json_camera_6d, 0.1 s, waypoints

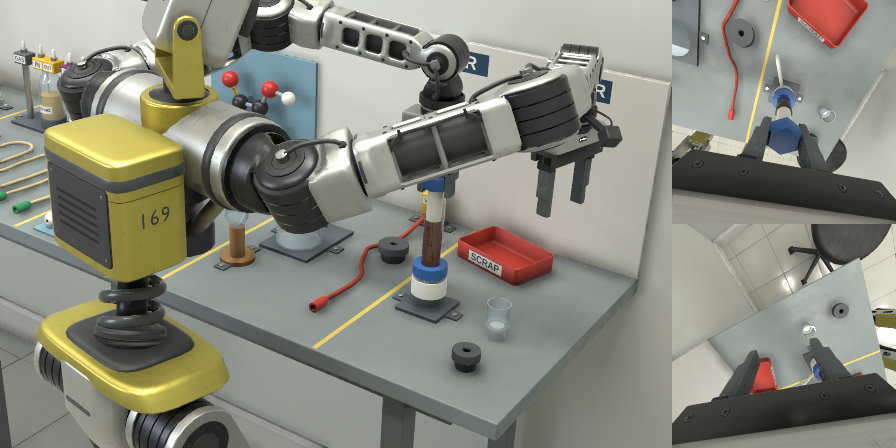R 337 -34 1588, -2 90 43, -76 26 -60, 70. L 158 -60 1669, -2 90 43, 86 24 -45, 36. Base. Camera 884, 3 -90 -43
{"right": {"position": [0.337, -0.034, 1.588], "rotation": [0.652, 0.338, -0.678, -0.757, 0.263, -0.597], "gripper": 0.070}, "left": {"position": [0.158, -0.060, 1.669], "rotation": [0.508, -0.359, 0.783, 0.861, 0.235, -0.451], "gripper": 0.036}, "base": [0.000, 0.000, 0.000]}

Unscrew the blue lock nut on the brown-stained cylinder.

{"right": {"position": [0.311, -0.036, 1.601], "rotation": [0.394, 0.402, -0.826, -0.919, 0.148, -0.367], "gripper": 0.070}, "left": {"position": [0.157, -0.099, 1.652], "rotation": [0.400, -0.388, 0.831, 0.916, 0.197, -0.349], "gripper": 0.000}, "base": [-0.001, 0.000, 0.000]}
